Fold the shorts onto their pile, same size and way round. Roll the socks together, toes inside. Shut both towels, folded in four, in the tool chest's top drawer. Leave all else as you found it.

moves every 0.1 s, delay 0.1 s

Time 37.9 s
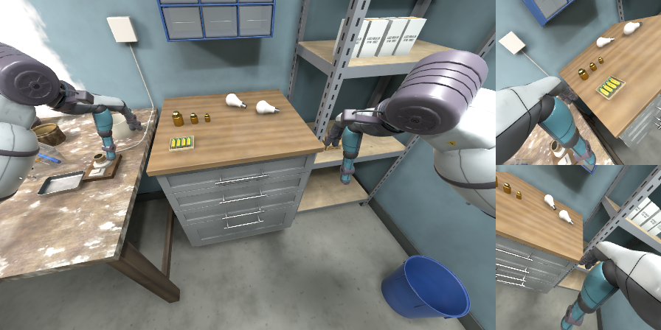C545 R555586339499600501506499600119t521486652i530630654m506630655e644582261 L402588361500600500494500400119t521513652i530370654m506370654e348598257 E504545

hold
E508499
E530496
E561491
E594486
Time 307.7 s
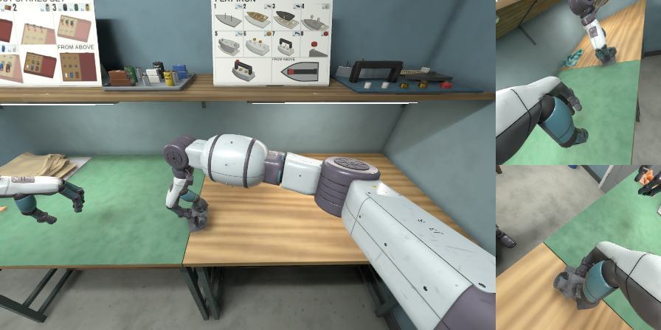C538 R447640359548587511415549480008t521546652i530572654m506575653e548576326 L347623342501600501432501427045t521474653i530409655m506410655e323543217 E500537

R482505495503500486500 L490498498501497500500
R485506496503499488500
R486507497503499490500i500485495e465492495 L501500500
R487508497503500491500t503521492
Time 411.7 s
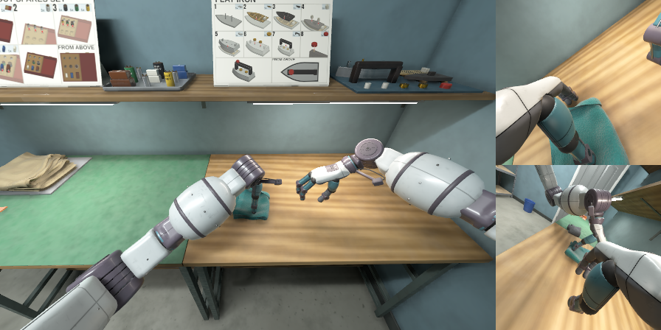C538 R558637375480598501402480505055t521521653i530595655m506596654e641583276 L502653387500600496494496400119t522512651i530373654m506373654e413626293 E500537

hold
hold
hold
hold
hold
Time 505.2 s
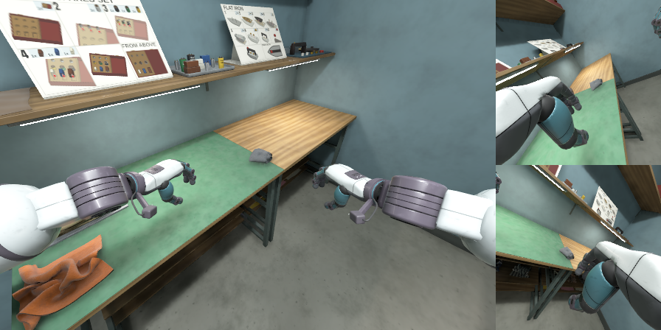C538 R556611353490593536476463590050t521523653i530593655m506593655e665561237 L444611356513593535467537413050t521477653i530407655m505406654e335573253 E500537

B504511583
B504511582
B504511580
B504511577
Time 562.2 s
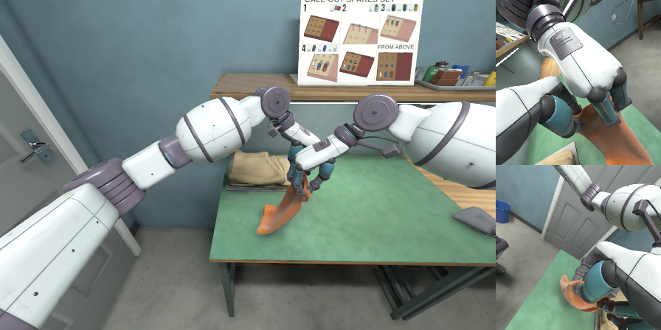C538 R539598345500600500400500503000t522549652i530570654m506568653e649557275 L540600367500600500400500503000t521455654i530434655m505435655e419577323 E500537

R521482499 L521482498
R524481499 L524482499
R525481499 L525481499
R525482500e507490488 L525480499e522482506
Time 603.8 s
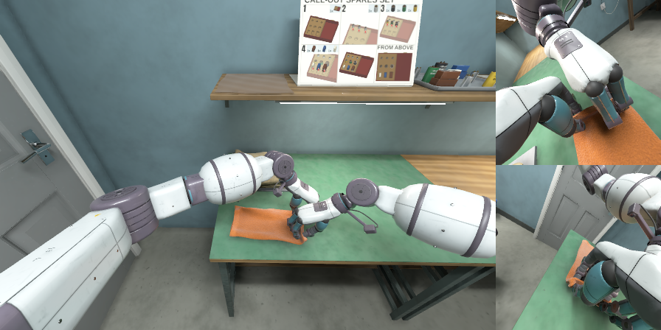C538 R544652344485599502402485510005t522547651i530572653m506573653e651576264 L547654365497600500401497510003t521456655i530432656m506433656e424593319 E500537

Rt501508498i500494498 Lt501488497i499508497m500505497
Lt501482495i499510496m500506497
Rt500509498m500498500 Lt502480494i499512495m501507497
hold
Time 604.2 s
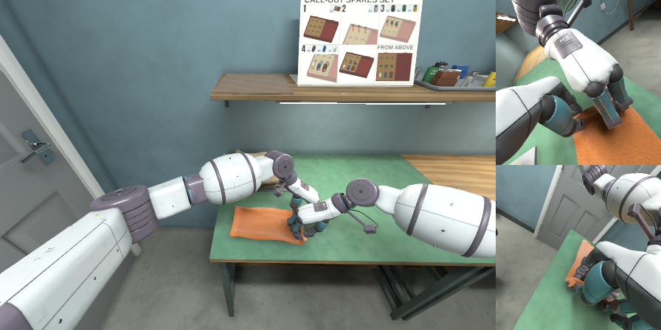C538 R544652344485599502402485510004t523547651i530572653m506572653e651576264 L547654365497600500401497510000t521454654i530433656m505434655e424593319 E500537

Ri499493498m500497500
Rt500509497
Ri499492498 Li499513495
R499500501t501512496i500490497m501496498 L499502500t502480493i499514494m500507496
R499497501t501513495i500489496 L498499500500500499500t502479493i499515494m500508496
R499494501500500499500t501514495 L498495501500500498500t502479492
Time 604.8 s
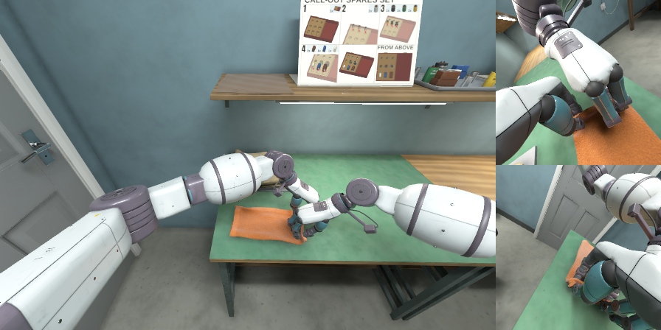C538 R544652344485599502402485510003t522548652i529572654m506571653e651575264 L547654365497600500401497510000t521453654i530433655m506434655e424593319 E500537

R498492500500500498500 L497493501500500498500
R497491500500499497500m500496499 L497492500500500498500
R496489500e499492506 L497490500
R495487501500500498500 L496488500
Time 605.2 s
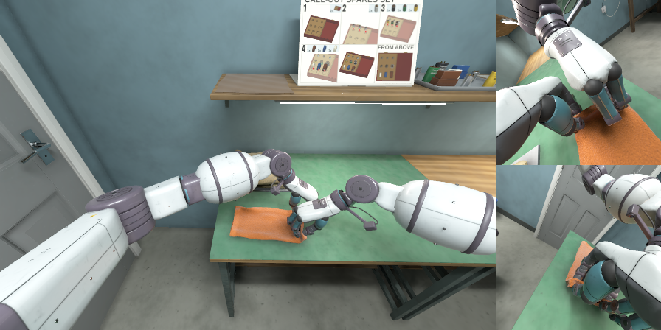C538 R543649343488599501401488510002t522548652i530571654m506570653e651574265 L546651365500600500400500510000t521452653i530433655m506436655e422593318 E500537

R495487501500500497500 L495487501e494491503
R494489500 L494488501
R496493501500500499500 L496493500
L499498500
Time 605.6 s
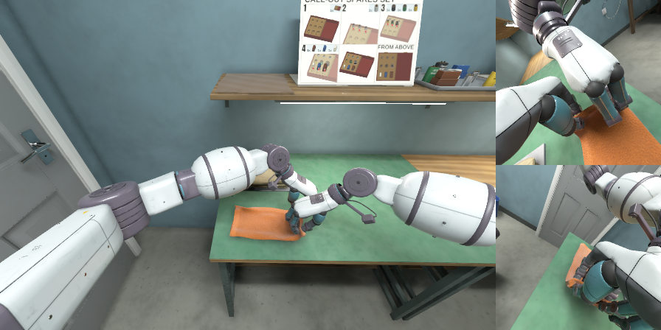C538 R541643344491600501401491509002t522548652i530571654m506569653e651571267 L544645365500600500400500510000t521452653i530433655m506436655e419590319 E500537

R500500500
hold
R499499500 L499500500
R493496501 L493496501
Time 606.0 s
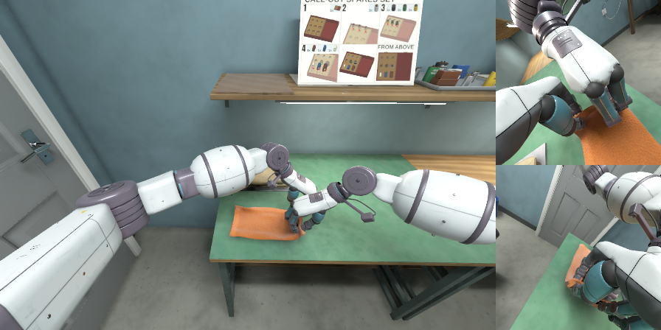C538 R540642344491600501401491510002t522548652i530571654m506569653e651571268 L543645365500600500400500510000t521452653i530433655m506436655e419590319 E500537

R487492502500500499500 L487491502
R484490502 L484489502
R484489502500500499500 L483490502
R484489502 L484490502500500499500
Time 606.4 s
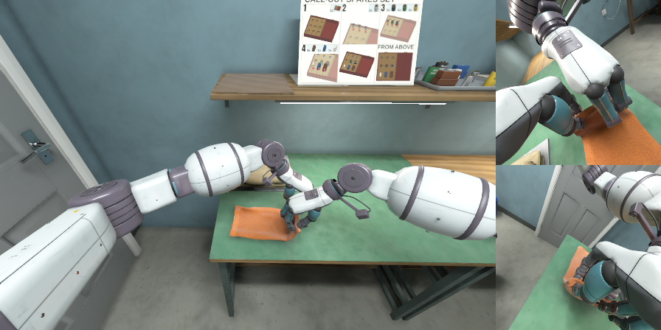C538 R536640345492600501401492510002t522548652i530571654m506569653e649571271 L539642366500600500400500510000t521452653i530433655m506436655e415589318 E500537

R484490502500500499500 L485489502
R483492502 L483491503
R482493503500500499500e491497515 L481493503e486494498
R481494503e490496515 L480494503e485494497
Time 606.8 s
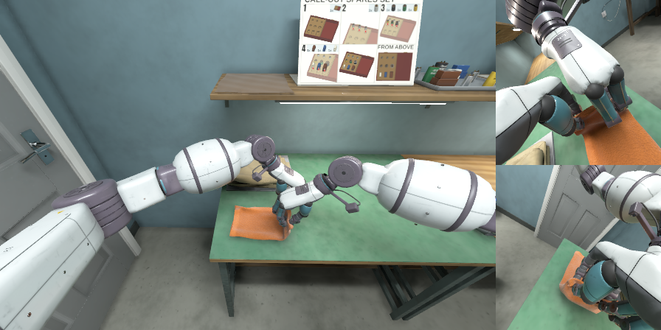C538 R529635345494600501401493510002t522548652i530571654m506569653e646571276 L532637367501600501400501510000t521452653i530433655m506436655e409587317 E500537

R480493503 L481494503e485496496
R481493503500500499500 L481494502499500499500e486497496
R482495502 L481495502
R481498502 L481497503
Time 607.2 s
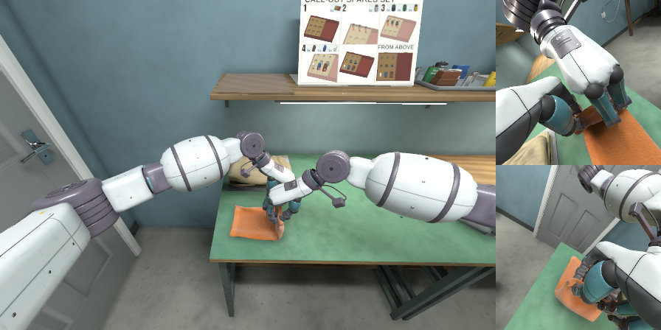C538 R521633347495600501401495510002t522548652i530571654m506569653e641570283 L523635368502600500400502510000t521452653i530433655m506436655e402586315 E500537

R481501502500500499500 L481502503
R481503503 L481503503
R481503503 L481503503
R481503502500500499500 L481503503
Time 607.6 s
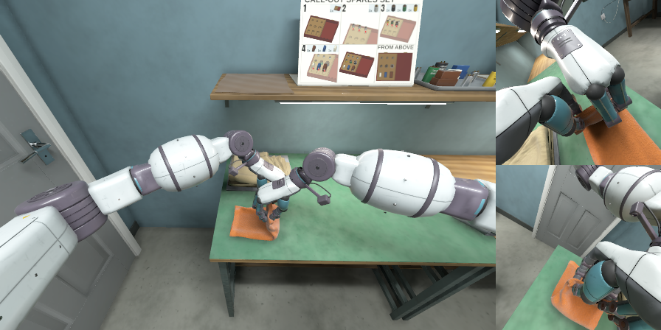C538 R512633348496600501401496510002t522548652i530571654m506569653e636571288 L515635369502600500400502510000t521452653i530433655m506436655e396586313 E500537

R481502502 L481503502500500499500
R483505502e487500513 L482505502e487500494
R484508502 L483508502
R484508503500500499500 L484509503
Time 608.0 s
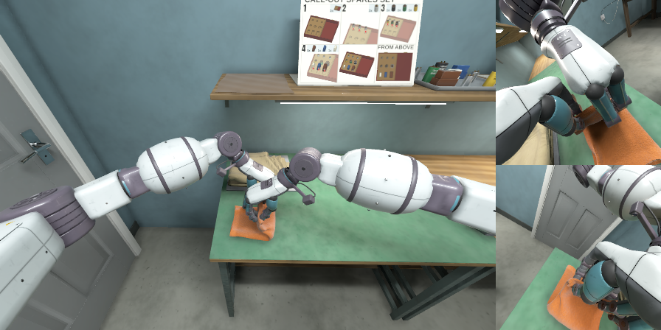C538 R505634349498600501401497510002t522548652i530571654m506569653e630572294 L507636370503600500401503510000t521452653i530433655m506436655e390586310 E500537

R484509502 L485509503
R484509502 L484508503
R485509502 L483509502
R486510502500500499500 L485511502
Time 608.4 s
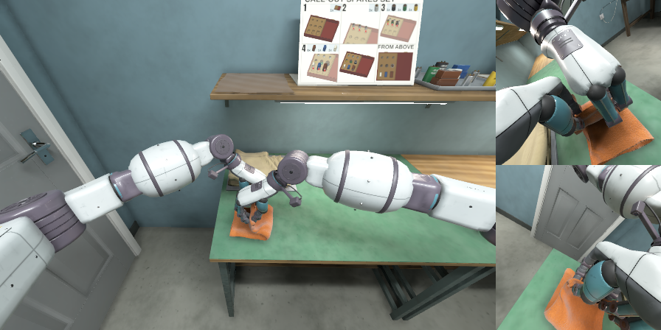C538 R497638350499600500400499510002t522548652i530571654m506569653e623575299 L499640371503600500401503510000t521452653i530433655m506436655e385588306 E500537

R486511501 L487512502
R487511501 L488512502500500499500
R489511502 L489511502
R492510501 L492509501
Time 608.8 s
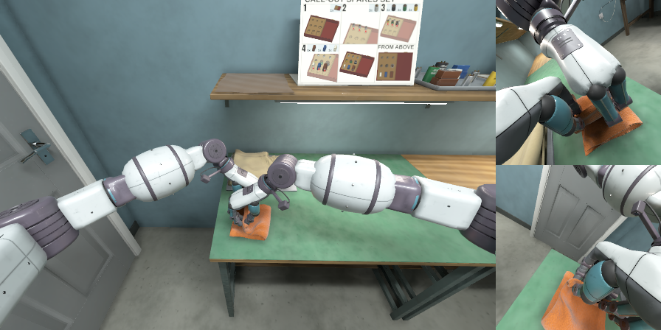C538 R492642350500600500400500510002t522548652i530571654m506569653e619577302 L494645372504600500401504510000t521452653i530433655m506436655e383590304 E500537

R495507500 L496507500e498499499
R498506500 L497506500
R499505500 L497505501
R499504500
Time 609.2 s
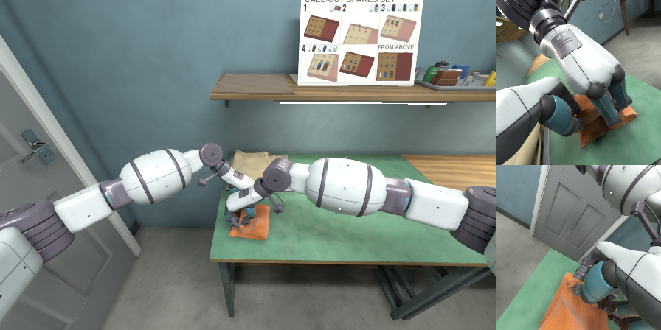C538 R489646351499600500400499510002t522548652i530571654m506569653e616579303 L491648372504600500401504510000t521452653i530433655m506436655e382590303 E500537

hold
R500500500500500499500
hold
hold
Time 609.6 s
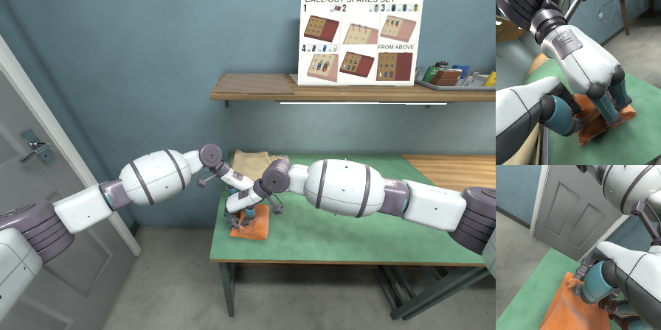C538 R489647351500600500400500510002t522548652i530571654m506569653e616580303 L491649372504600500401504510000t521452653i530433655m506436655e382591303 E500537

hold
R499501500t501512496i500491497m500498499 L499501500t502482494i499513495m500505497
R498501500t500502499i500498499m500503500 L497501501t501493497i500503498m500497499
R497501500t499492501i500506500m500509501 L496501501t500506499i500493499m500489499
R497500501t499488502i500509501m500510501 L496501501t500510500i500489500m500487500
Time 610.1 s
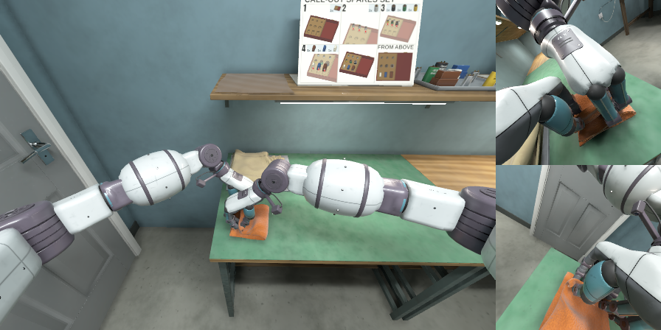C538 R488647351500600500400500510003t522547652i530571654m506570653e616580303 L490649372504600500401504510000t521452653i530433655m505435655e381591303 E500537

R497500501t499487502i500509501m500509501e498497502 L496501500t500512500i500489499m500488500
R497500500t500494501i500503501m500501500 L496500500t500503501i500497500m500496501
R497500500t500497500i500502500m500502500 L496500501t500501501i500499500m500498501
R497501500t500496500i500504500m500504500 L496501501t500503500i500497500m500497500
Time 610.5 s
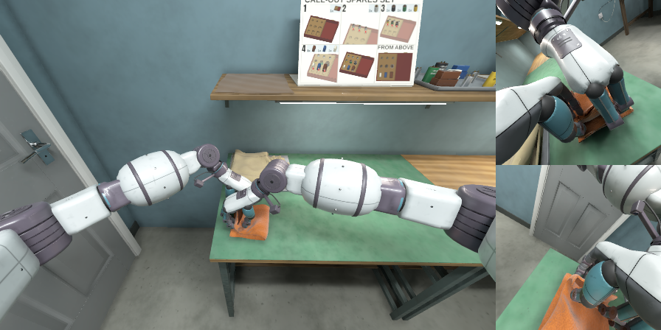C538 R487647351500600500400500510025t521535654i530580655m506580654e615579304 L488650372504600500401504510019t521462653i530422654m505422654e381591302 E500537

R497500501t500492500i500508500m500509500 L496500501t500508500i500493500m500494500
R496500500t500490500i500510500m500510500 L496500500t500510500i500490500m500490500
R496499500 L497500500t500511500i500489500m500489500
R497500500 L497500500t500508500
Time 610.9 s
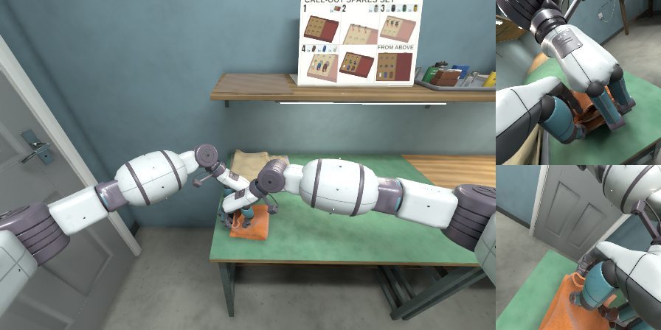C538 R486648351500600500400500510038t521529653i530587655m506587654e613580305 L487650372504600500401504510031t521467653i530417655m505416655e380591301 E500537

R498500501 L497500501m500496500
R497499500 L497499501t501500500i500501500m500502500
R497494500t500499500i500501500m500501500 L498494500t500502500i500499500m500499500
R498489500 L498489500
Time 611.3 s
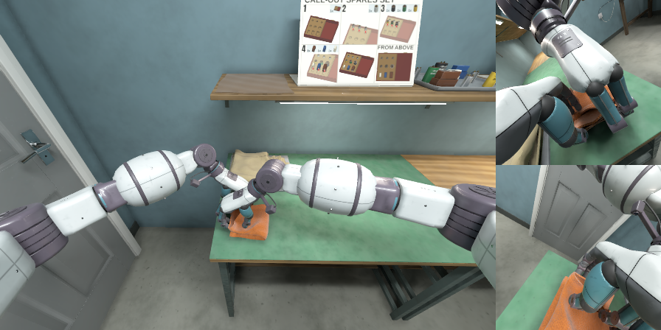C538 R484647351500600500400500510046t521525653i530591655m506591654e612580306 L485650373504600500401504510045t521474653i530409654m505409655e379591301 E500537

R499486500i500501500m500501500 L498486500t500502500i500498500
R499486500 L499486500
R499487501 L499486500
R500487501t500498500i500501500m500501500 L498487500
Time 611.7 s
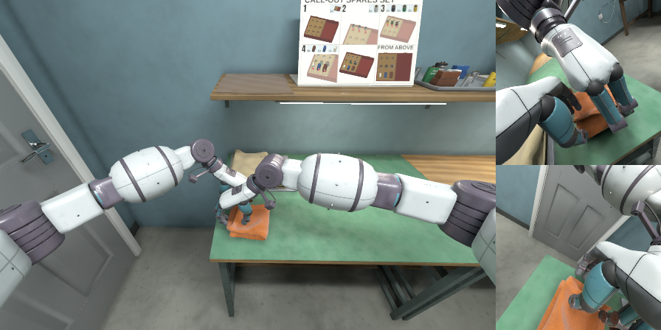C538 R484642351500600500400500510047t521524653i530592655m506592654e613578306 L484644373504600500401504510048t521476653i530408654m505408655e378589301 E500537

R506487500t500497500i500502500m500502500e507491499 L494487499500496500500
R513488500500501501500e512491495 L491486499500491500500e485491493
R516489500e515493491 L490485499500489499500e483490491
R517488499e514494491 L490485499500490499500
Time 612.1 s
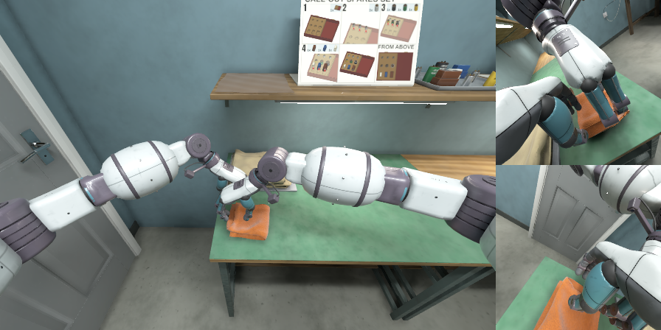C538 R487636351500600501401499511051t521522653i530594655m506594654e617574304 L482637373504600500400504501048t521476653i530408654m505407655e373584299 E500537

R517489500500501501500e515494491 L489487499499490499500
R518490501t501499500i500501500m500501500 L489487499500489499500
R523494503500501501500t501498500i500502500m500502500 L486488497501487498500
R528499504500501502500i500502500m500502500 L483489495501486496500
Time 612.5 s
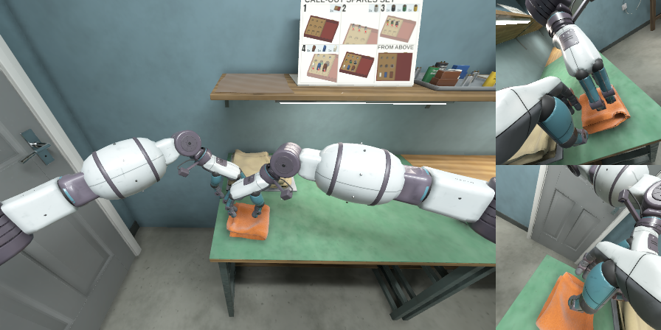C538 R494631351498600501401498512052t521522653i530594655m506594655e622572301 L478632372505600501401505487048t521476653i530408654m505407655e367582296 E500537

R531502505 L482491494501485496500
R531501506500500502500t500499500m500501500 L483491494501485496500
R531502506500501502500e519498482 L483491494501485496500
R529502506500501502500e517497483 L483492495501486496500
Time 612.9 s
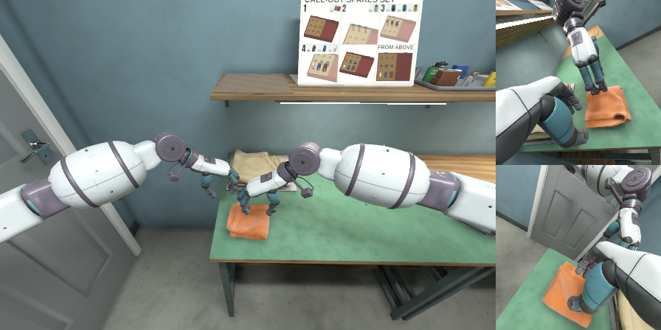C538 R506631354495600501401495512055t522520653i530596655m506596655e631572294 L470627370510599504407511465048t521476653i530408654m505407655e357581286 E500537

R518500504e510498490 L489494497501491498500
hold
hold
hold
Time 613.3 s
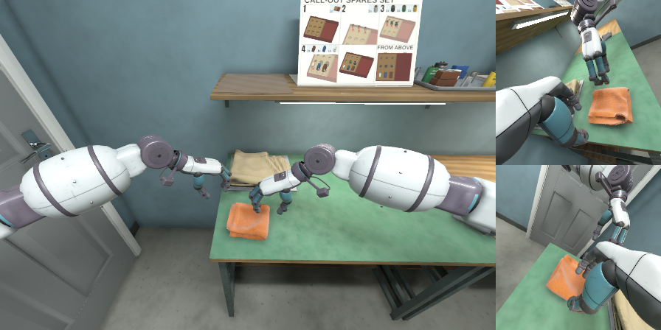C538 R514632355493600501401493513056t522520653i530596655m506596655e635572289 L466625369512599507413514453048t521476653i530408654m505407655e351579280 E500537

hold
hold
hold
hold
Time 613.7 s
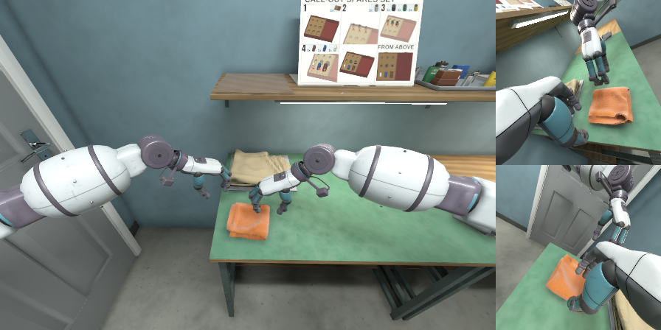C538 R514632355493600501401493513056t522520653i530596655m506596655e635571289 L466625369512599507413514453048t521476653i530408654m505407655e352579280 E500537

hold
R499505502500500502500 L488497494501495498500t500496500i500503500m500504500
R498509504501500503500 L475492488502489497500i500501500m500501500e476489471
R497511503501500503500 L469490485503487496500t501490498i500505499m500503499e472486464
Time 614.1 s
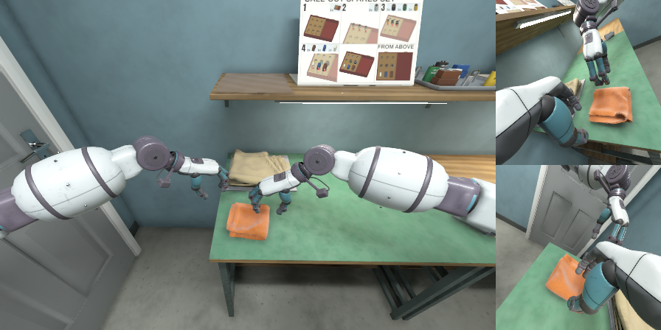C538 R514633356492600501401491513056t522520653i530596655m506596655e635572288 L462624367513599508416516449045t521474653i530409654m505409655e349578277 E500537

R497511503501500503500 L469490485503488496500t500499500i500502500m500502500
R497512505500500504500 L470492485503488496500t500496500i500503500
R498512506500500504500 L471491486503487497500t500493499i500505500m500503500
R498512505501500504500 L471491486503487497500t500501500i500499500m501500500
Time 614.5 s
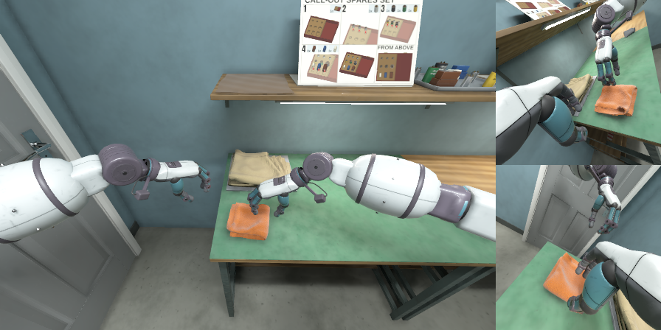C538 R512638358486599502402486513056t522520653i530596655m506596655e634576288 L449620361517597516428523435037t522470653i530412654m505411654e338573262 E500537

R498512504501500503500 L471491485503488496500t500502500i500500501m500501500
R498511502 L471491484503488497500i500499500m500501500
R499511501 L471492483503487498500i500501500
R500512500 L472492483504487498500
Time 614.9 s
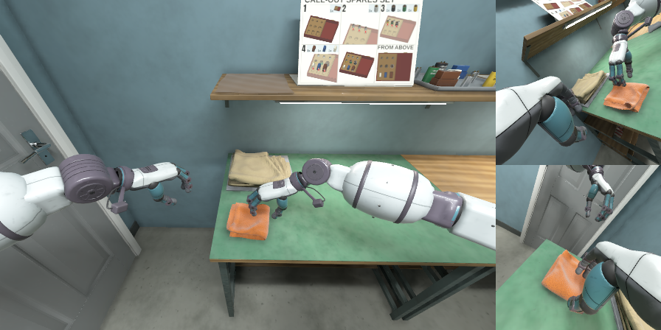C538 R511643359483598503402483513056t522520653i530596655m506596655e633580288 L437615355517596524443530423036t522470653i530413655m506413654e330567246 E500537

R500512500 L472492483504487498500
R500511500e499502500 L471492483504486498500
R500511499e499502500 L471493483504486498500
R500511500e499504499 L472493483504487498500
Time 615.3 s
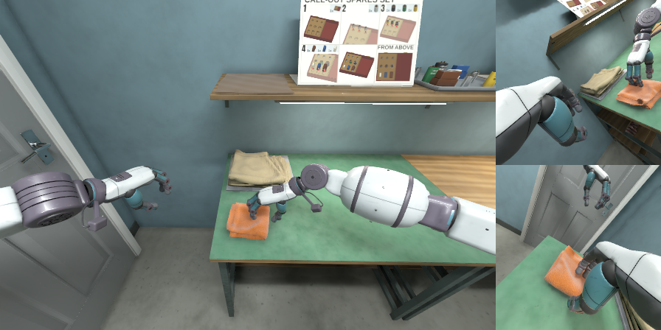C538 R511648359483598503402483513056t522520653i530596655m506596655e632583287 L424612348514593533461536416036t522470653i530414654m506413654e325557229 E500537

R500511500e499505499 L474493484504488498500
R500507500e500503499 L484495490502493498500
Re500501500
L499501501
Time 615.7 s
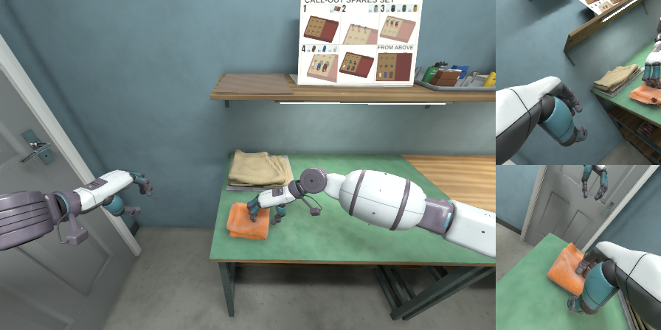C538 R511651360483598503402483513056t521520653i530596655m506596654e632584288 L415609342512591539473541413036t522470653i530414654m506413654e323546218 E500537

hold
Ri500501500
hold
Rt499500500 L500501500500499500500
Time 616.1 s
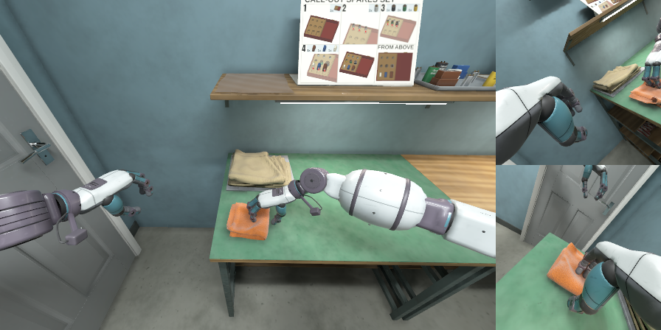C538 R511651359483599503402483513056t522520653i530596655m506596654e632584287 L415609342512591539473541413036t522470653i530414654m506413654e323546217 E500537

L499501501
hold
Ri499500500
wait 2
R499501501500500501500t500504500i500497500m500497500
